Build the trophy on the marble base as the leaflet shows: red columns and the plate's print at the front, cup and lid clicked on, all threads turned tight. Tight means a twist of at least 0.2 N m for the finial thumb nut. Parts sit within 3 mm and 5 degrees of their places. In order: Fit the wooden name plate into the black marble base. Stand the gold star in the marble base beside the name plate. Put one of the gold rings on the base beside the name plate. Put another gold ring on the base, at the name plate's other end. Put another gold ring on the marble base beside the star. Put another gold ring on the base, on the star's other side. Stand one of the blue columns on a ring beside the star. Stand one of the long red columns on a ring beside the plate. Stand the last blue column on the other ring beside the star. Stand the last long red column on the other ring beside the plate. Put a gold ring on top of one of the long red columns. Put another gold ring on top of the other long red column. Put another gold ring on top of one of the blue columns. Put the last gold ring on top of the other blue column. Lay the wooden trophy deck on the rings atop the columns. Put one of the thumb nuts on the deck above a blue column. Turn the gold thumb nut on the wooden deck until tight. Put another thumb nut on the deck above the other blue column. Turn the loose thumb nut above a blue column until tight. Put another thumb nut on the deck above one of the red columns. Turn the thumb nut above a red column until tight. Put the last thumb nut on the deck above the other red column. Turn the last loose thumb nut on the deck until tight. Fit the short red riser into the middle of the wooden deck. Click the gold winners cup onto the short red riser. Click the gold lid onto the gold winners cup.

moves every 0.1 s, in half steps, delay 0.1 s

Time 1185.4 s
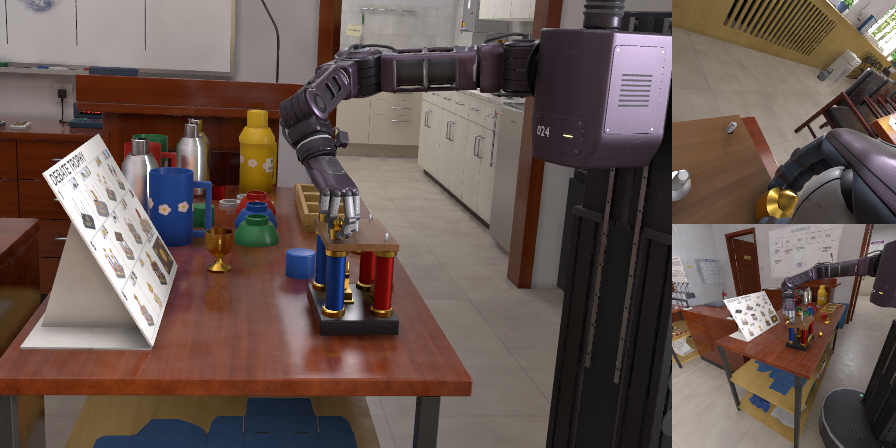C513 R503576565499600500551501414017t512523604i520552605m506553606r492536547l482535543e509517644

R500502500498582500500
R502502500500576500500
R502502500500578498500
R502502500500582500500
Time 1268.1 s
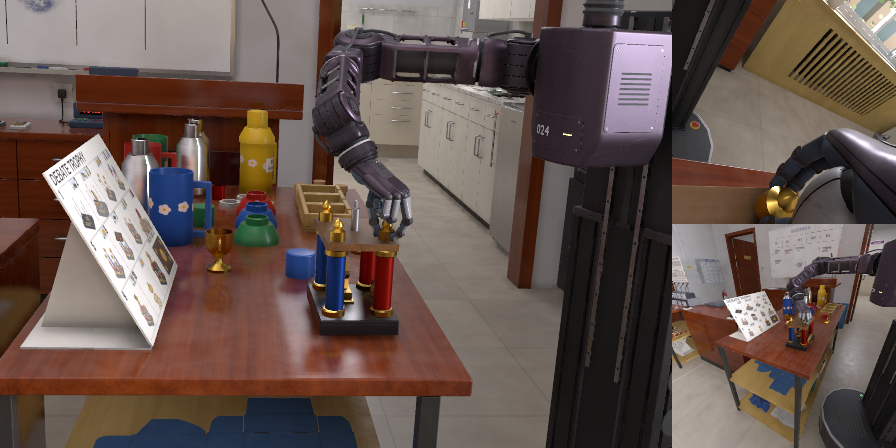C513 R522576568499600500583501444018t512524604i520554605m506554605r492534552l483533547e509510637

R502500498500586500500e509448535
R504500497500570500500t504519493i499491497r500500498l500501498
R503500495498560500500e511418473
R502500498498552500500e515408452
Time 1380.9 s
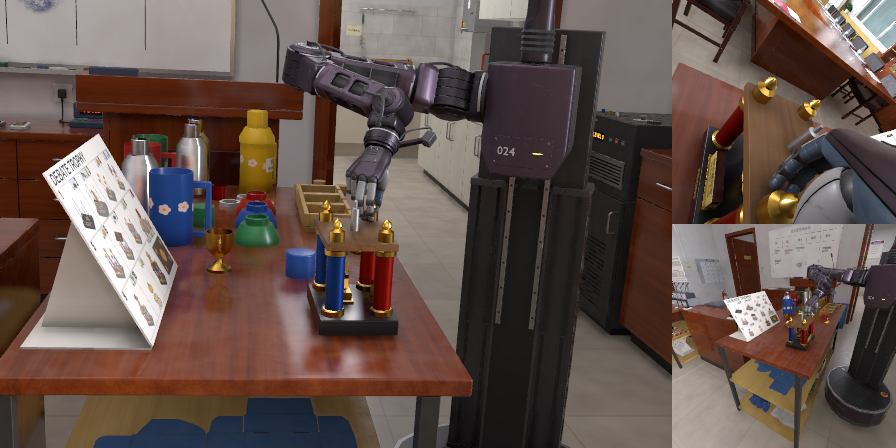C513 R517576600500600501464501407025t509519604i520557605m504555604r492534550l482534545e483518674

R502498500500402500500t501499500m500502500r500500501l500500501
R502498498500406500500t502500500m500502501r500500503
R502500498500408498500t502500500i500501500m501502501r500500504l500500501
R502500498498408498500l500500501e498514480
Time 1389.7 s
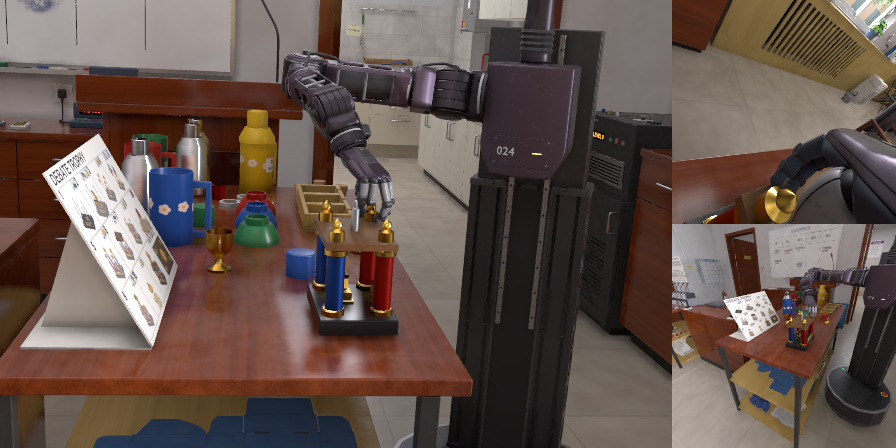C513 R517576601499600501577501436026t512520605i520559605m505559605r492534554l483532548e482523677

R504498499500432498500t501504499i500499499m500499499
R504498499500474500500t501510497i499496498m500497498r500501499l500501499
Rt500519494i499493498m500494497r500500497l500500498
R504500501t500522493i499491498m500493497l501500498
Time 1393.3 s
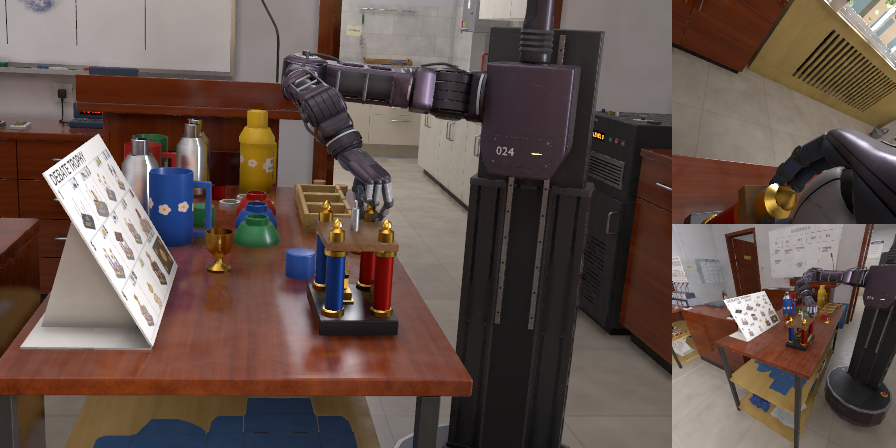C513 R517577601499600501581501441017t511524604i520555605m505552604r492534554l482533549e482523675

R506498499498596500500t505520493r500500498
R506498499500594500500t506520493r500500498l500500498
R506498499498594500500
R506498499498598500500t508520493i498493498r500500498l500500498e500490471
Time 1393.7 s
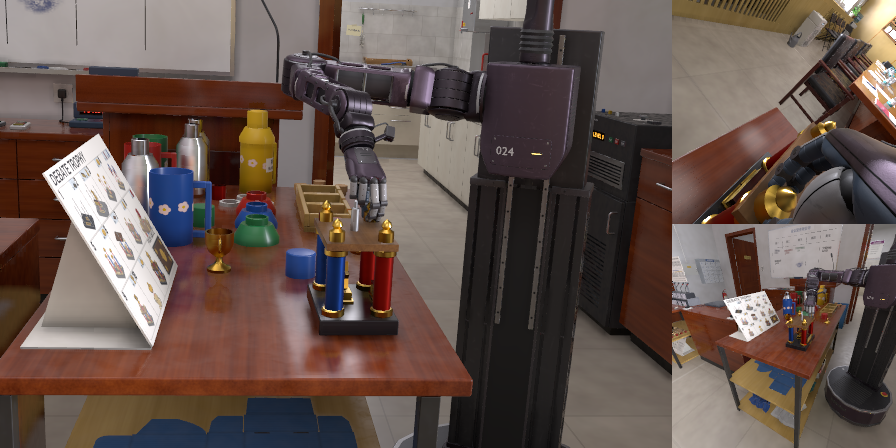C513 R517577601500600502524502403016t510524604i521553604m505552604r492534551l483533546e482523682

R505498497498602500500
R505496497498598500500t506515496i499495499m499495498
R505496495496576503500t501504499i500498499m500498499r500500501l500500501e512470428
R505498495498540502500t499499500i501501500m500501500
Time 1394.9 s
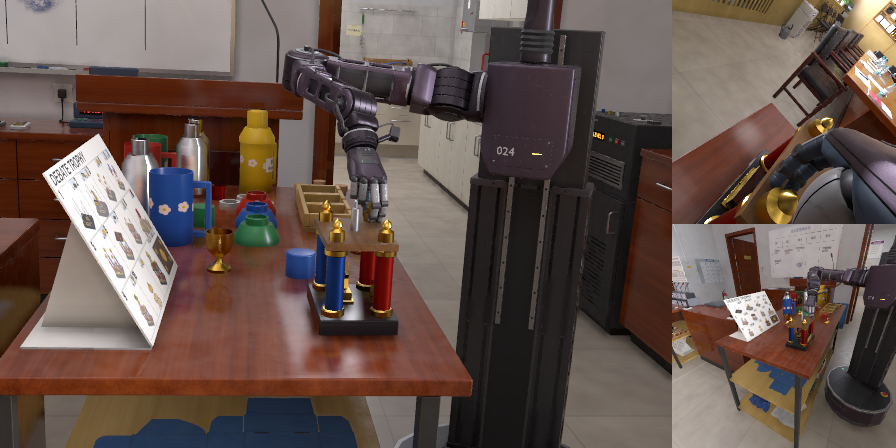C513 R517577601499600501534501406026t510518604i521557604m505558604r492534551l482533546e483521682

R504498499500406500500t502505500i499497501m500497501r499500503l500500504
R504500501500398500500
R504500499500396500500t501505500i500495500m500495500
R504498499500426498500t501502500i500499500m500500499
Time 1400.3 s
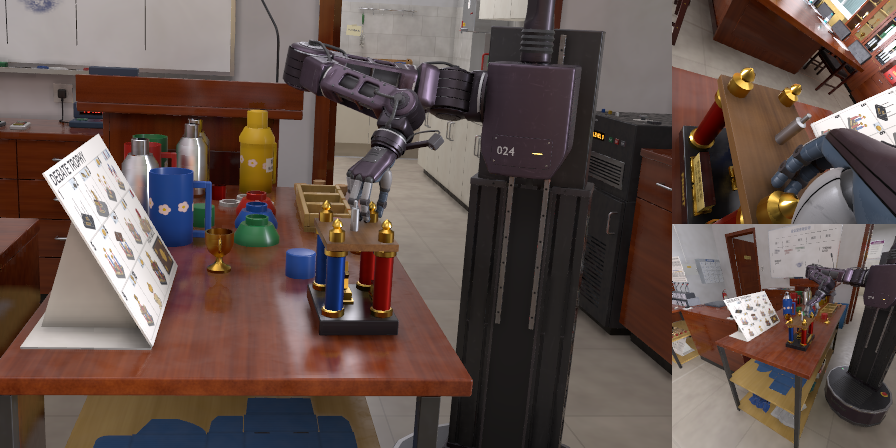C513 R517576600500600500436500423032t511516604i519560605m503560605r492534552l482533547e484517665

R502500500500456500500t501502500l500500501
R502498502500432500500r500500502l500500501
R500498502500424500500l500500501
R502498502500422500500r500500502l501499502
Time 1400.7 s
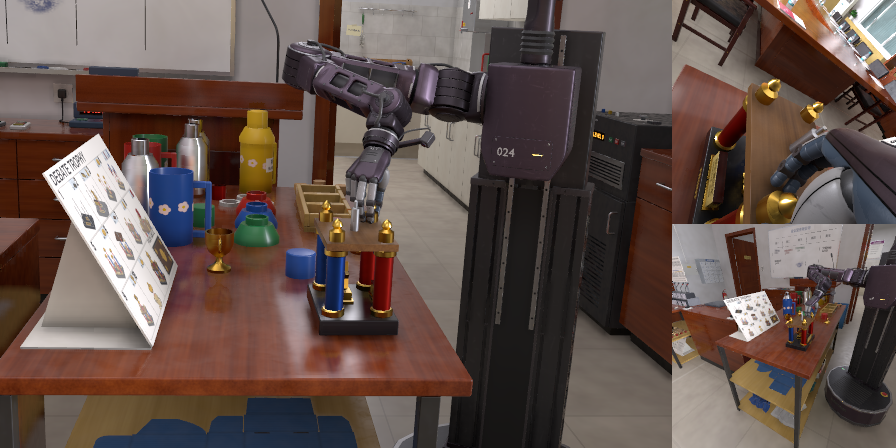C513 R517576601500600501465500406029t512518604i520560605m505560605r492534554l482533548e483517672

R504500499500420500500r500500501
R502500500500420498500
R500500500500422498500l500500501
R500498500498436498500
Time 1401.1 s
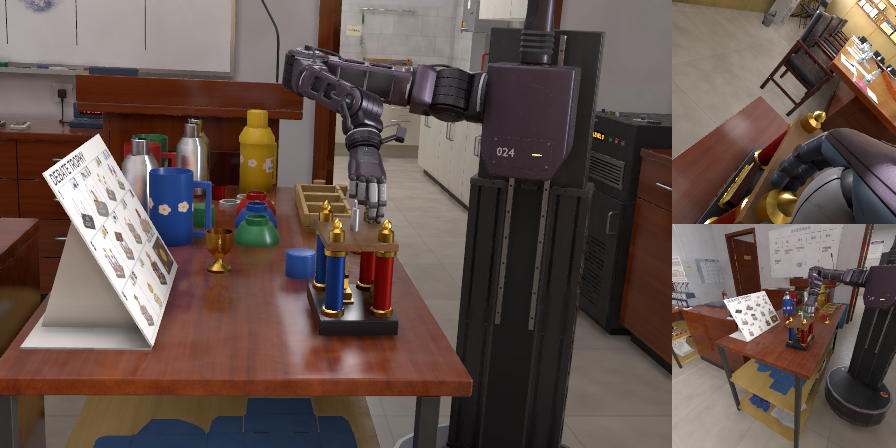C513 R517577601500600501522501403029t513518604i520560605m505560605r492534556l482532549e483520681

R502498500498466500500
R502500500500490500500
hold
hold
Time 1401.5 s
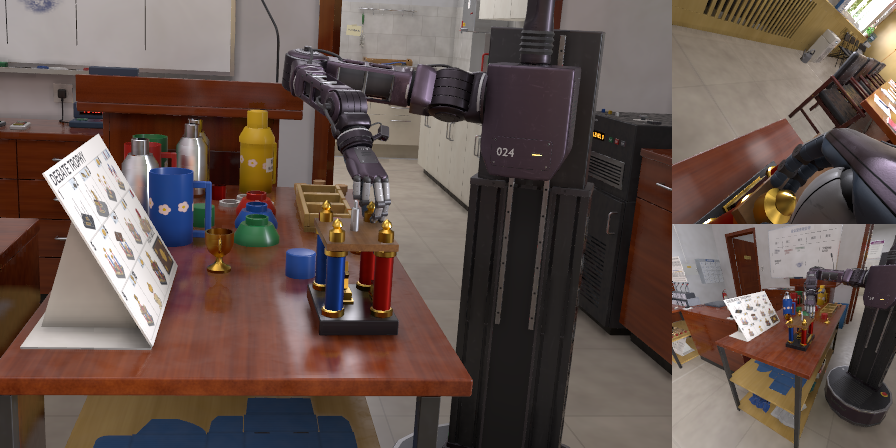C513 R517576601500600500543500410029t513518604i520560605m505560605r492534556l482533550e483521682

hold
Rt500505500i500494500m500495500
hold
Ri500494500m500495500
R502498500t500499500i500494500m500494500
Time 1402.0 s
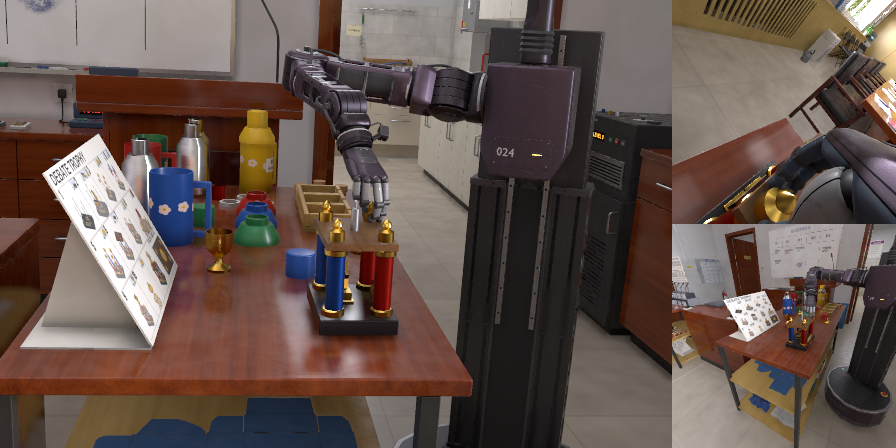C513 R517576601500600500543500410022t513520605i520555606m505556605r492534556l482533550e483521682

Ri500499500m500495500
Rt500502499i499498499m500499499
Rt501513497i498493498m500496498r500500499l500500499
Rt502522494i498489497m500492496r500500497l501500498
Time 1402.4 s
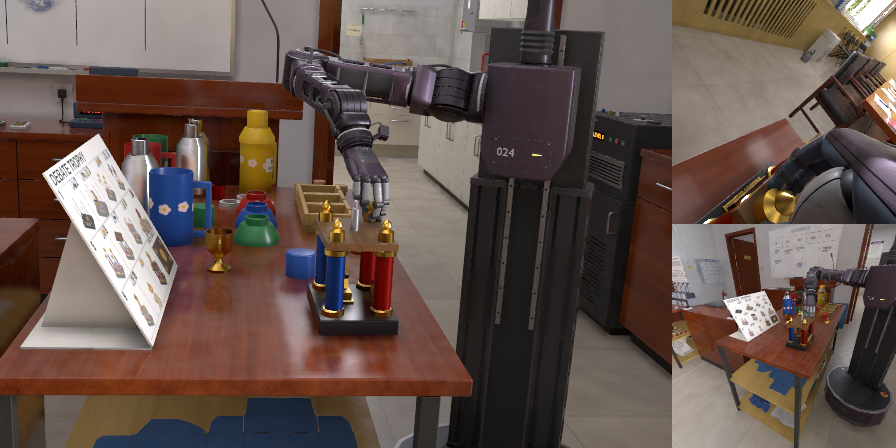C513 R517576601500600500543500410021t513520604i520553606m505553605r492534555l482533550e483521682

R502500502500514500500t502523493i498488496m500491496
R502500500500544502500i498487496m499490496l501500498
R502500500500568502500r500500498l500500498
R502500500500578500500t503522492i498487495r500500498l500500498
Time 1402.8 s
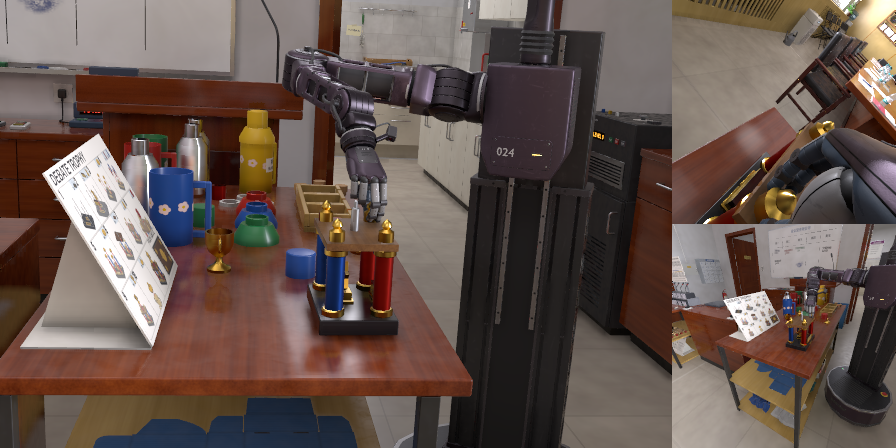C513 R517576601499600501524501403018t512522604i520553606m505552605r492534553l483533548e483521682

R502500500500580500500t504525491i497485494m500489495r500500498l500500498
R502498498500580500500t505527489i497484493m500488494r500500498l500500498
R504498497500578500500t505529489i497483494m500487494r500500498
R504500497498580500500t506529488r500500498l500501498e508478429
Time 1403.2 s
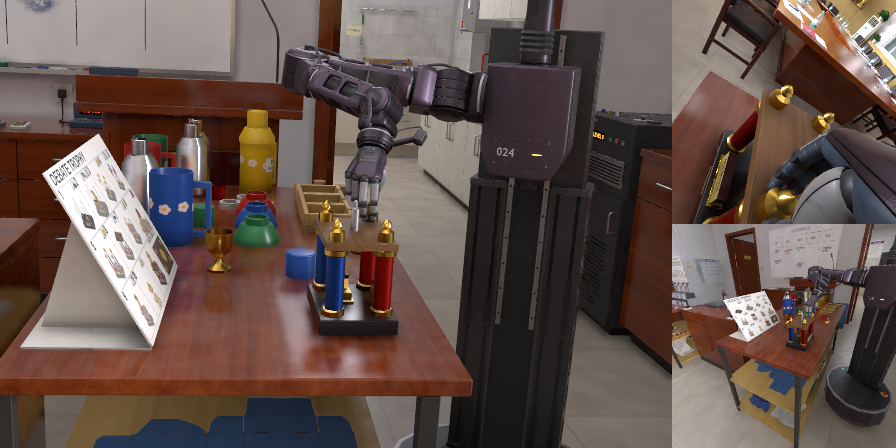C513 R517576601500600501467501405016t510522604i520552605m505551605r492534550l482533545e483520677

R504498497498566500500i497484494e511472435
R504498497500534502500
Rt510529488r499501499l500501499
hold
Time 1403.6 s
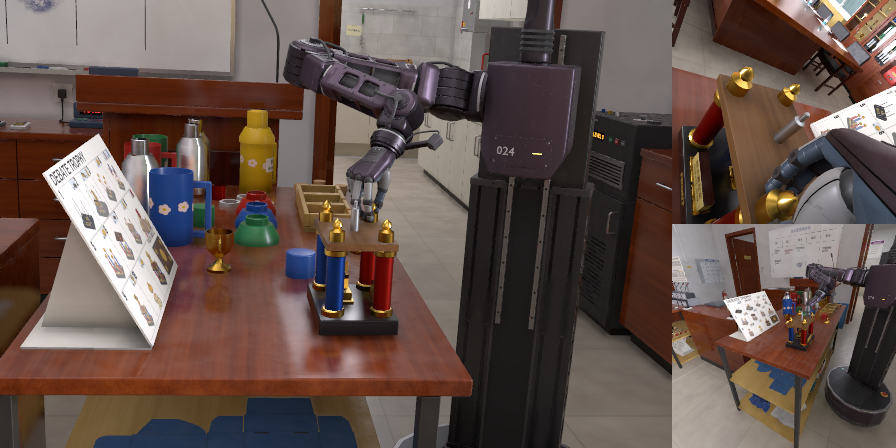C513 R517576601499600500435499424016t508523604i522551606m505551605r492534548l482534543e485516665

hold
Rt506517495i497492497m500493497
Rt500502500i500499500m500499500
Rt500498500i500502500m500502500
Rt500497500i501504500m500504500
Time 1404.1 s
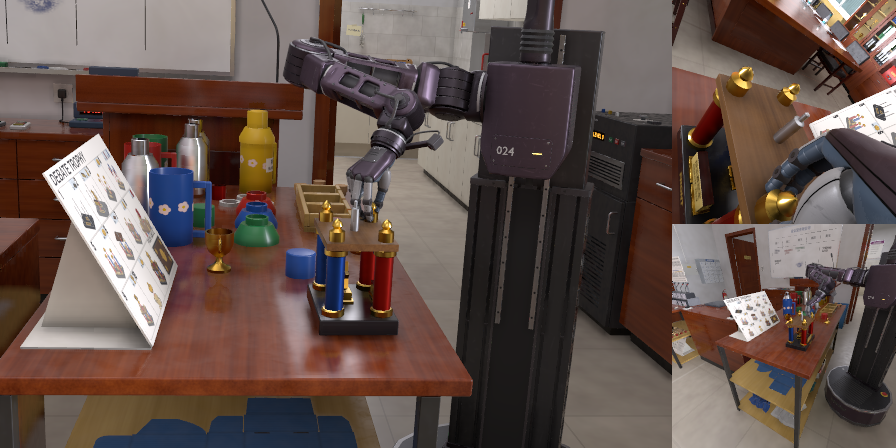C513 R517576601499600500435499424018t508521604i522551606m505552605r491535548l482534543e485516665

Rt502494500i500510500m500508500r500500502l500500501
Rt504495500i499508500m500507500r500500503l500499503
Rt504499500l501498503
Rt503502500i498501500m500501500r500499505l501499504
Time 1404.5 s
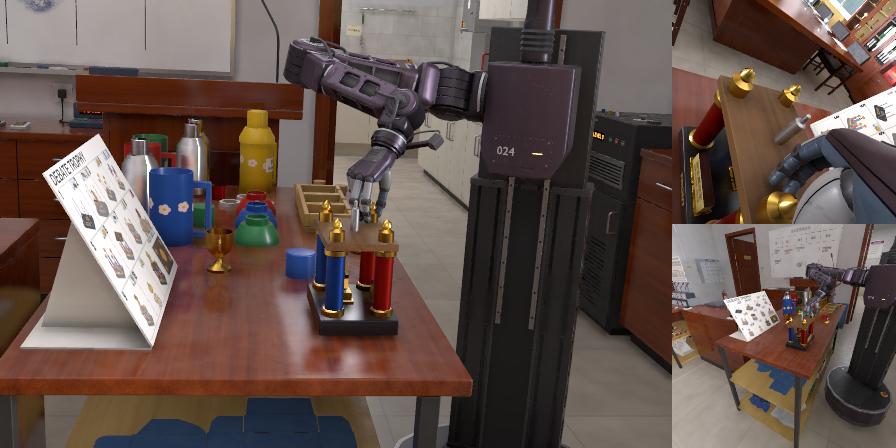C513 R517576600499600500436500423032t510515604i521560606m505560605r491535550l482534545e485516664

R502500502500486500500l500500503
R502500502500456500500t501502500r500500504
R502500502500432498500r500500502l500500501
R500498502500424498500l500500501e494512571
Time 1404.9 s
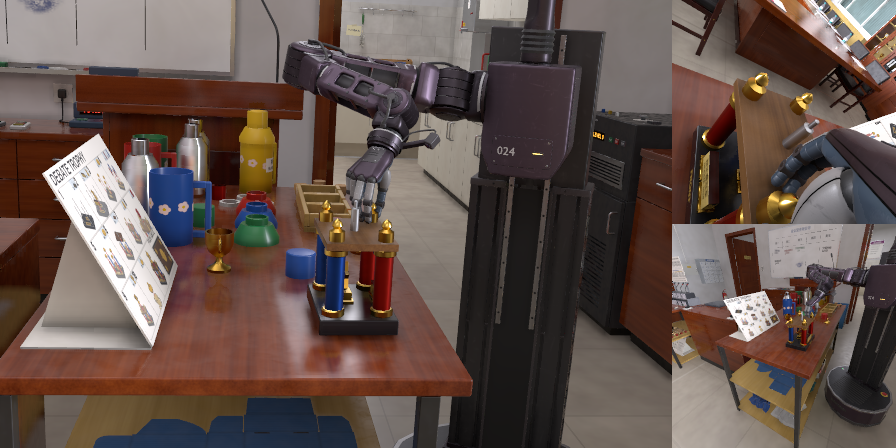C513 R517576600499600500447500415030t512518604i520561606m505560605r491534554l482533548e484517669

R502498502500420500500
R504498499500420500500l500500501e497520547
R502500500500420500500
R500500500500422498500l501500501
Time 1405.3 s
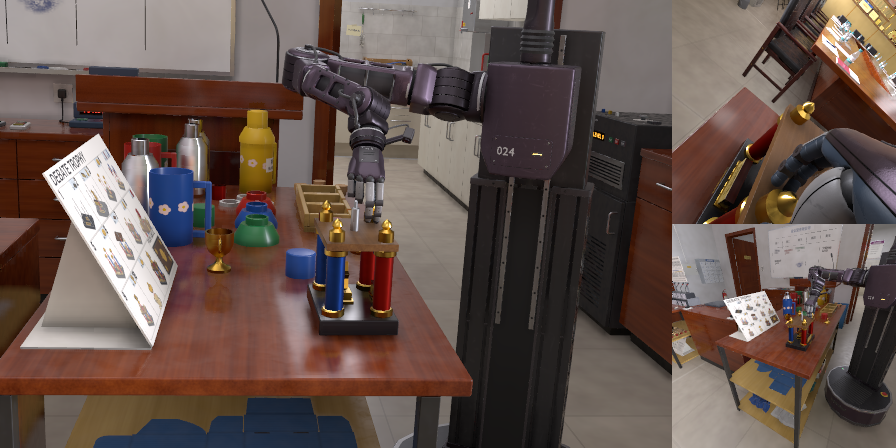C513 R517576601499600501508501400030t512518604i520561606m505560605r491534555l482533549e483520680

R502498498498436498500
R502498498498466500500
hold
R502500502500498500500
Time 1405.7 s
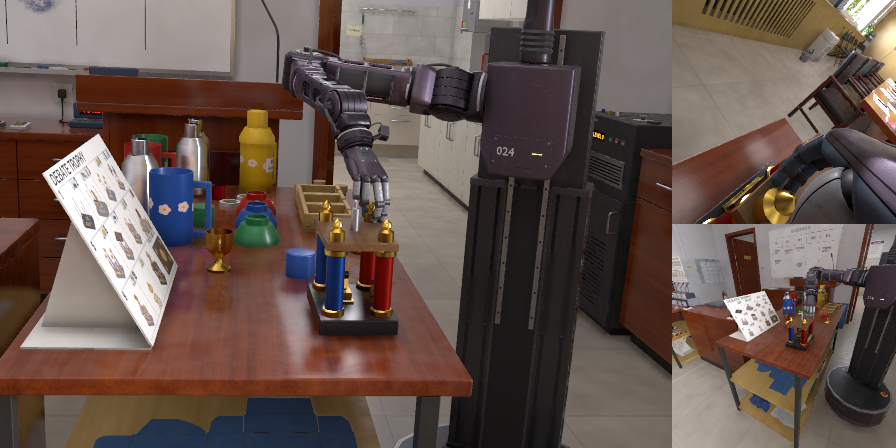C513 R517576601500600500543500410030t513518604i520561606m505560605r491534556l482533550e482521682

Rt500504500i500493500m500495500
hold
Rt500504500i500493499m500495500
Rt500499500i500493499m500495500
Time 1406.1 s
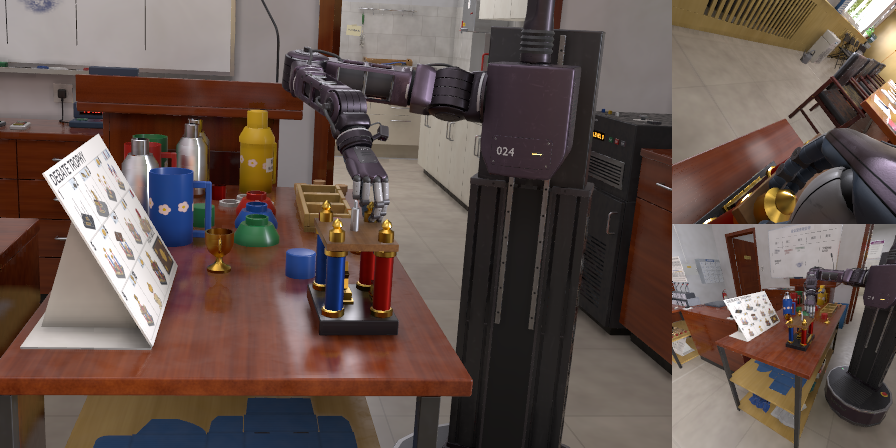C513 R517576601500600500543500410023t513520604i520555606m505556605r491534556l482533550e482521682

Ri500498500m500495500
Rm500497500
Rt501512497i499495498m500496498r500500499l500500499
Rt502522494i498490497m500493496r500500497l500500498
R502500500500514500500t502523493i498489496m500491495
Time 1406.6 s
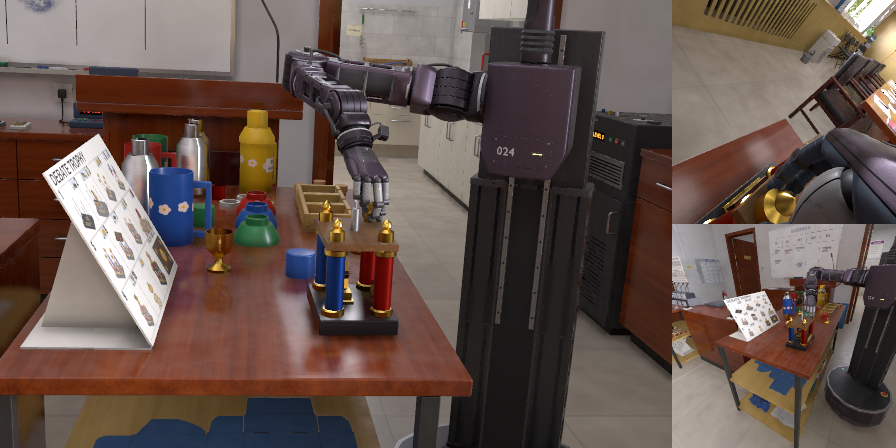C513 R517576601500600500543500410020t513520604i520553606m505552606r491534555l482533550e482521682

R502500500500544502500l501500498
R502500500502568502500r500500498l501500498
R502500500500578500500t502522493i498488496m499489496r500500498
R502498500498580500500t503525491i498487495m499488494r500500498l500500498
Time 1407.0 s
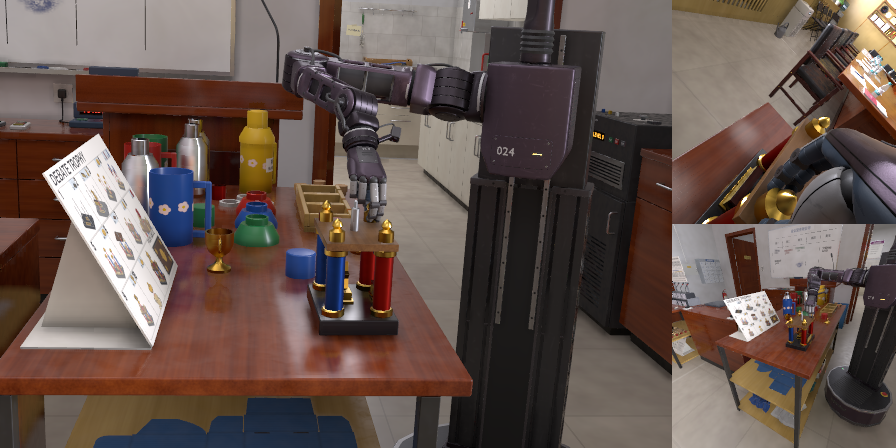C513 R517576601499600501517501402018t512522604i520552605m506553605r492534552l483533547e482521682

R502498500498580500500t504527490i498486495m499487494r500500498l500500498e503484455
R502500498500580500500t505528489i497485494m499486493r500500498
R504500497500578500500r500501498l500501498e508476429
R504498497500566500500r500501498e511472435
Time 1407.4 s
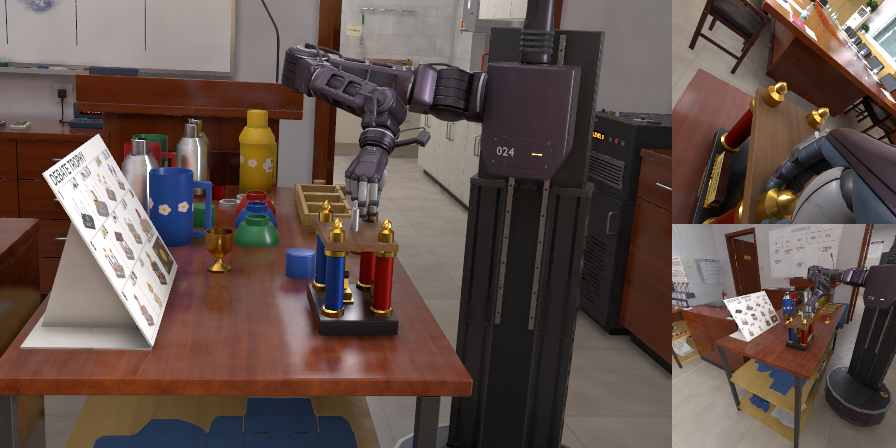C513 R517576601500600500461500408017t511522604i521551605m506552605r492533550l482533545e483519673

R502498498500536500500
hold
Rr500501499l500501499
Rt507527490i498487495m499488494
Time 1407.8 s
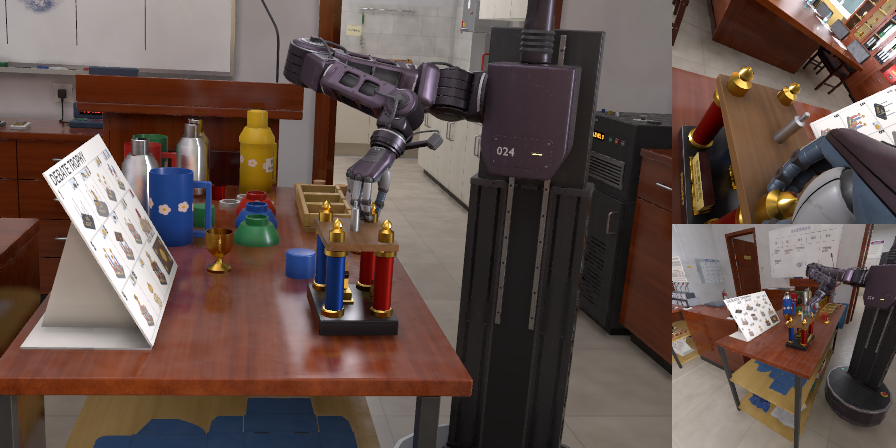C513 R517576601500600500435500424017t511522604i520551605m505552605r492534548l482534544e485515665

Rt505518495i499492497m499492497
Rt502507499i500497499m500497499
Rt499499500i500501500m501501500r500499501l500499501
Rt500497500i499503500m501503500
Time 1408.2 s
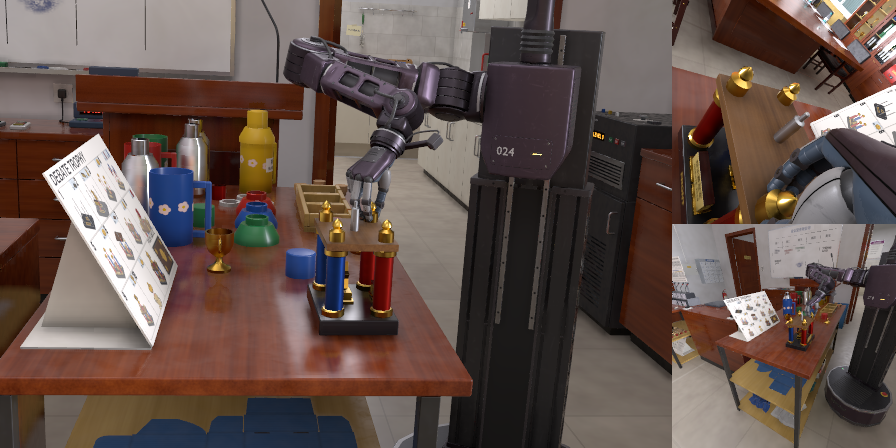C513 R517576601500600500435500424018t511521604i520552605m505552605r492535547l482535543e485515665

R504500499t500496500i499505500m500505500
Rt501497500i500507500m500506500r500500502l500500502
Rt502499500r500501504l500500503
Rt502501500r500500504
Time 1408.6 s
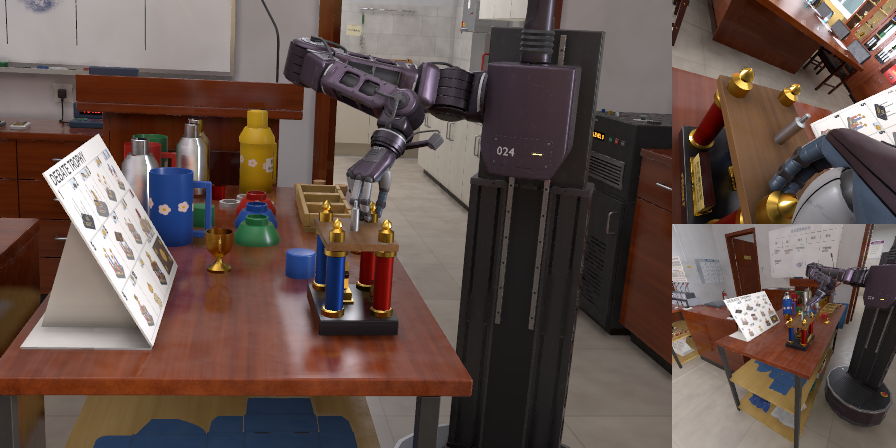C513 R517576600500600500435500424028t511517605i519557605m505558605r492534549l482534544e485515664

R502500502500496500500l501498503
R502500502500464500500r500500502e493506538
R502500500502426500500t500501500l500500501
R502498502500406500500r500500502l500500501
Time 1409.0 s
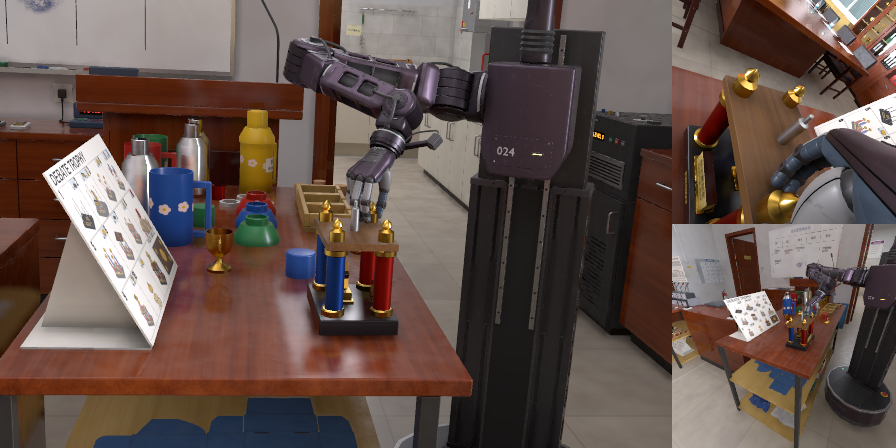C513 R517577600500600500443500418030t513518605i520560605m506560605r492534553l482532548e484516667

R502498502500400500500l500500501
R502498500498402500500l500500501
R502498498498406498500r500500501l500500501
R500498500500408498500e499516506
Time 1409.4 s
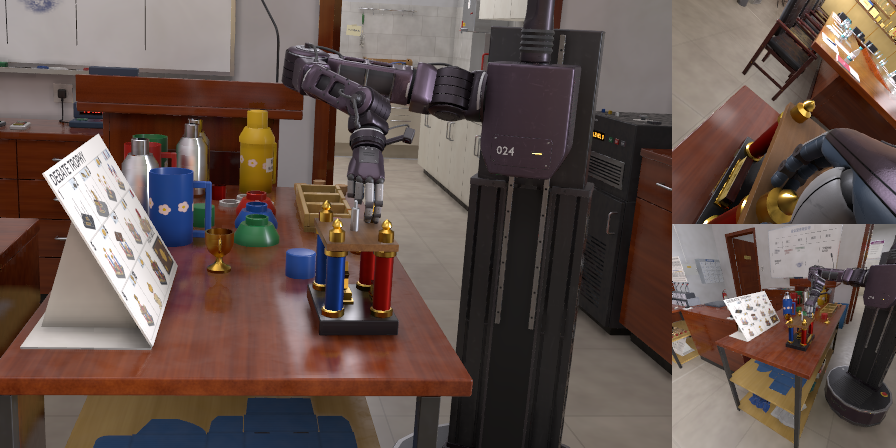C513 R517577601499600502500502400029t513518605i520560605m506560605r492534555l482533549e483519681

R500498500500410498500
R502498500498428498500
R504498497498462498500
hold
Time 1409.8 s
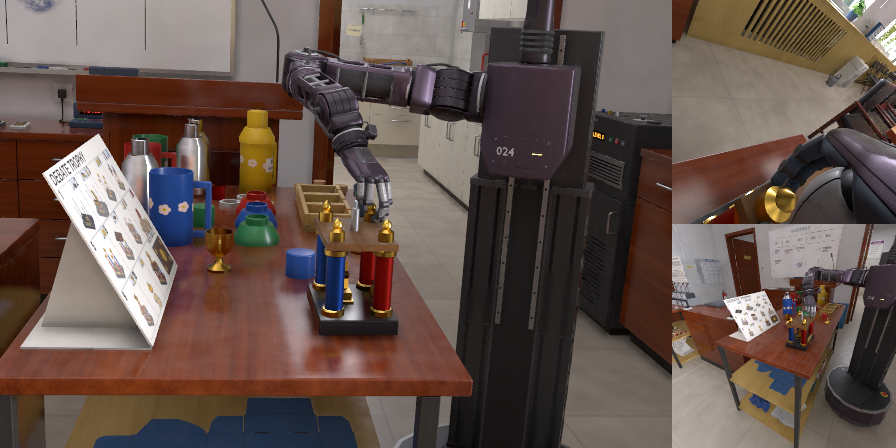C513 R517576601500600501561501420029t513518605i520560605m506560605r492534555l482533550e482521680

hold
Rt500505500i500495500m500495500
hold
Rt500505500i500495500m500495500
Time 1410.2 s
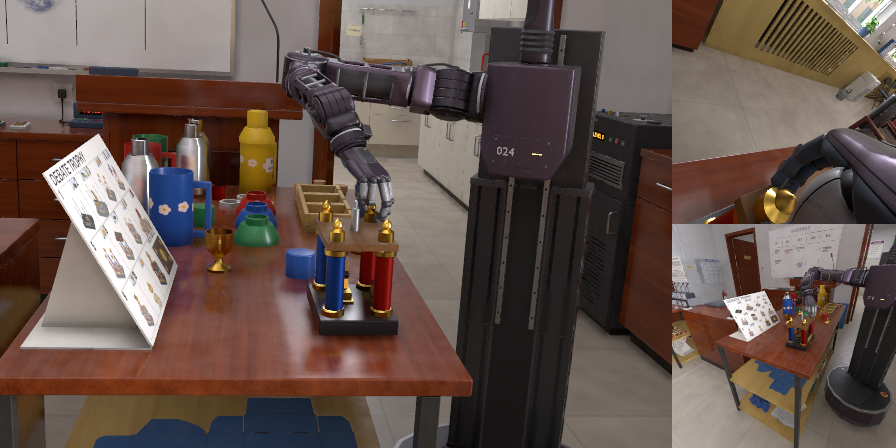C513 R517576601500600500568500427027t513519605i520559605m506559605r492534555l482533550e482522679

Rt500499500i500495500m500495500
Rt500499500i500495500m500495500
Ri500500499m500495500
Rt501513497i499495498m500496498r500500499
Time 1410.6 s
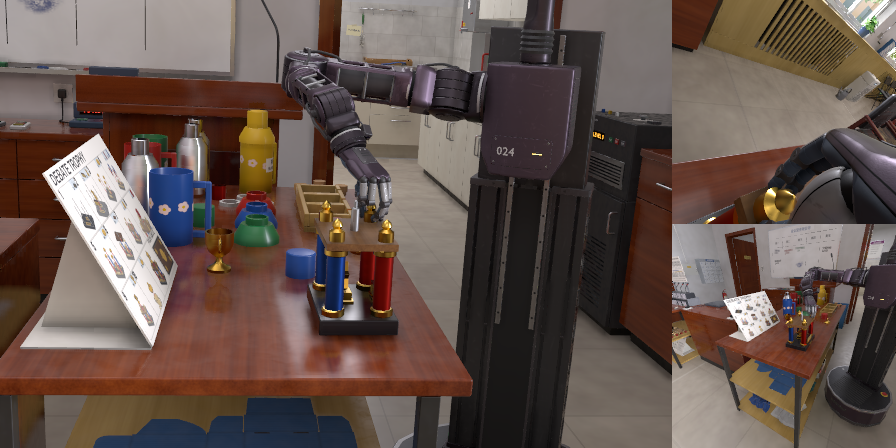C513 R517576601500600500568500427021t512520605i520554606m506553606r492534555l482533550e482522679

Rt502525492i498490497m499493496r500500497l501501498
Rt502525492i498489497m499492495
Rt502522493r500500498l501500498
R502498500500518502500r500500498l500500498
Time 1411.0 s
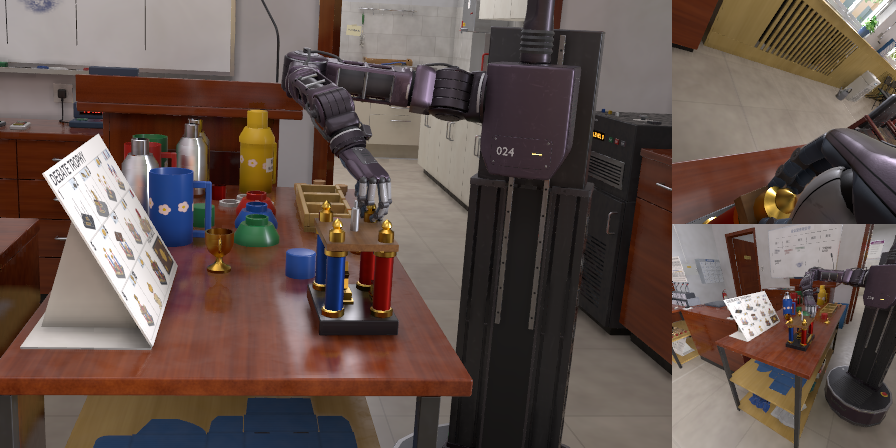C513 R517576601500600500568500427017t512523604i520554605m505552605r492534553l483533548e482522679

R502498500500548502500t502522492r500500498l500500498
R502500500500570500500t503523492i499488496r499500498l500500498
R502500500500578500500t504524491m500491496r499500498l500500498
R502498500500582500500t506526490i498487495m500489495r500500498
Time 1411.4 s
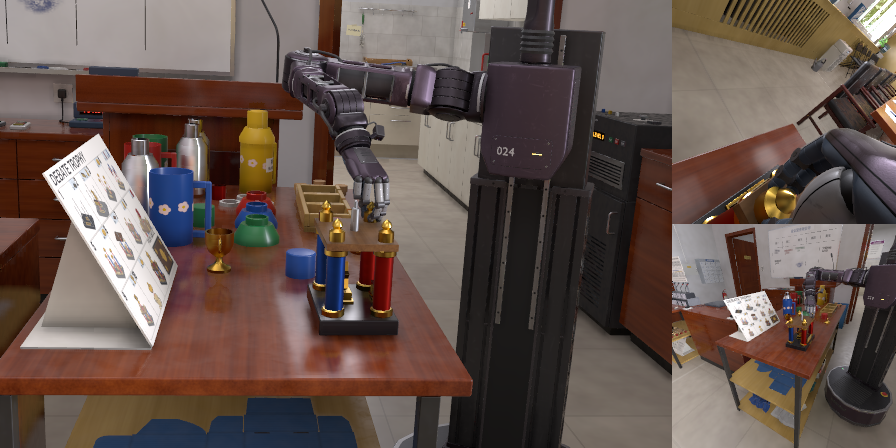C513 R517577601500600500544501410016t510523604i520553605m505552604r492534551l482533546e482522682

R504498497500582500500t508528488i497486494m499487494r500501498l500501498
R504498497498580500500m499487494r500501498
R502498498498580500500t510528488i497487495e503486453
R502498498500582500500t512528488r500501499l500501499
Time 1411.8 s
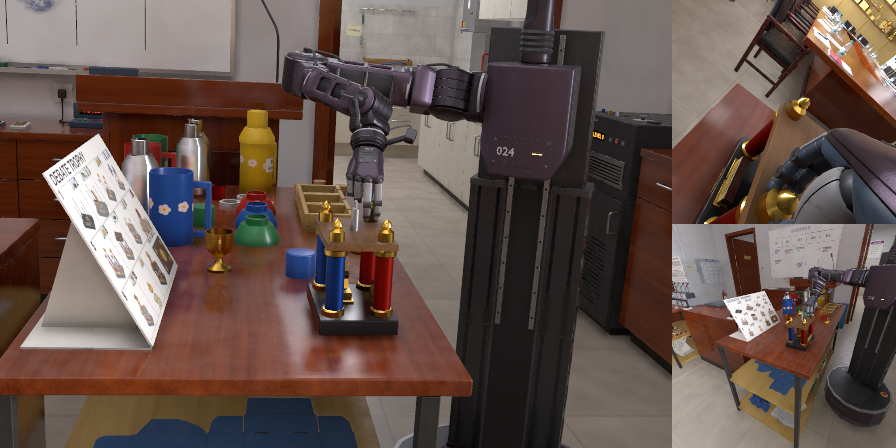C513 R517577601500600500488500401015t506524604i520551605m504552605r492535548l482534544e482521679

R502498498500582502500e509474425
R502498498500564502500t516528488m499486493r500501499e513470434
R502498498500534502500
Rt520528488
